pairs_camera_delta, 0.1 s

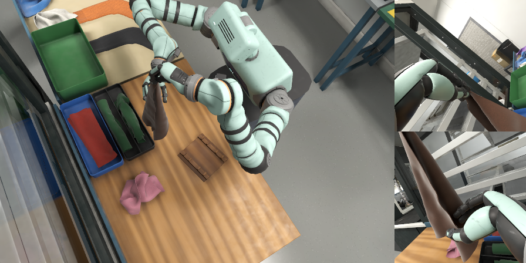R -126 -101 1001, 36 93 -4, -86 32 -40, 22, tips 13 22 105, 18 57 106, 4 57 106. L -107 -137 783, -63 8 77, 63 64 45, 0, tips 13 -38 105, 18 -42 105, 3 -36 103. Base. Camera 1938, 8 -40 -91

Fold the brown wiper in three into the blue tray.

R: position x=+1 y=+1 z=+0 grip=-2 thumb thumb_x=+0 thumb_y=+1 thumb_z=+0 index index_x=+0 index_y=+0 index_z=+0 middle middle_x=+0 middle_y=-1 middle_z=+0 | L: position x=+0 y=+0 z=+0 rotation rx=+0.0 ry=+0.0 rz=+0.0 grip=+1 thumb thumb_x=+3 thumb_y=-22 thumb_z=-11 index index_x=-3 index_y=+17 index_z=-9 middle middle_x=+1 middle_y=+4 middle_z=-2 | base forward=+0 left=+0 turn_left=+0.0
